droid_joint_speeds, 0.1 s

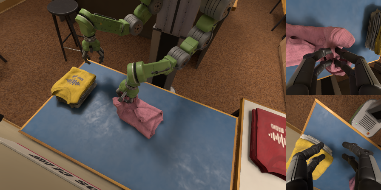R joints 25 -42 89 75 107 161 -43, 377 -345 969, 4 -6 -100, -58 81 -7, 47, tips 18 -32 147, 18 32 147, -18 32 147, -18 -31 147. L joints -23 11 50 56 139 144 -125, 521 -58 955, -3 -27 -96, -11 -95 27, 1, tips 19 10 144, 18 -7 143, -18 -8 144, -18 9 144. Torso joints 724. Base. Camera 861 155 1615, -50 -17 -85, -41 91 6

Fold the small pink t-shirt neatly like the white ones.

[0.00, 0.00, 0.00, 0.00, 0.00, 0.00, 0.00, 0.63, 0.000, 0.000, 0.000, 0.000, 0.000, 0.000, 0.000, 0.000, 0.000, 0.000, 0.000, 0.000, 0.32, -0.18, 0.14, 0.06, 0.14, 0.13, -0.30, 1.00, 0.000, 0.000, 0.000, 0.000, 0.000, 0.000, 0.000, 0.000, 0.000, 0.000, 0.000, 0.000, 0.000, 0.000, 0.000, 0.00]
